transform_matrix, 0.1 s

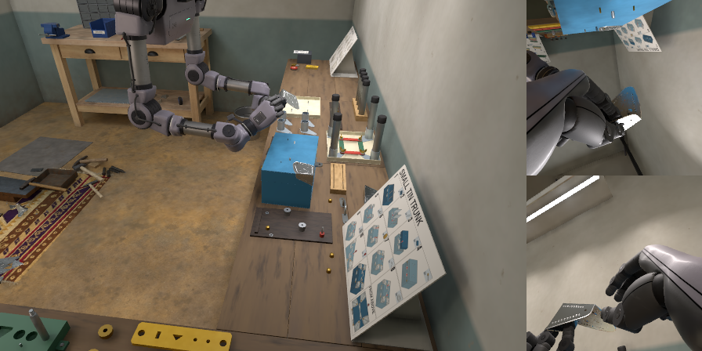R 460 -60 1116, 47 88 -1, 50 -25 83, 16, tips 15 31 124, 22 63 125, 5 63 126, -11 40 66, -27 38 59. L 469 43 1106, 57 -26 78, -12 91 39, 0, tips 15 -43 124, 21 -53 125, 5 -53 125, -12 -43 55, -28 -40 51. Base. Camera 677 -1306 1623, -18 82 -55, 98 22 0
right matrix: -0.729 0.497 0.471 0.460 0.398 -0.252 0.882 -0.060 0.557 0.831 -0.014 1.116; gripper: 0.016; thumb: 0.015 0.031 0.124; index: 0.022 0.063 0.125; middle: 0.005 0.063 0.126; ring: -0.011 0.040 0.066; little: -0.027 0.038 0.059
left matrix: 0.811 -0.116 0.574 0.469 0.313 0.914 -0.258 0.043 -0.494 0.389 0.778 1.106; gripper: 0.000; thumb: 0.015 -0.043 0.124; index: 0.021 -0.053 0.125; middle: 0.005 -0.053 0.125; ring: -0.012 -0.043 0.055; little: -0.028 -0.040 0.051
base: 0.000 0.000 0.000

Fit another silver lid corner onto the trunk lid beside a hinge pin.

right matrix: -0.718 0.490 0.493 0.463 0.422 -0.257 0.869 -0.053 0.553 0.833 -0.022 1.116; thumb: 0.015 0.032 0.124; index: 0.021 0.063 0.125; ring: -0.012 0.040 0.065
left matrix: 0.811 -0.116 0.574 0.469 0.313 0.914 -0.258 0.043 -0.494 0.388 0.778 1.106; thumb: 0.021 -0.072 0.109; index: 0.019 -0.034 0.116; middle: 0.005 -0.039 0.117; little: -0.028 -0.041 0.051
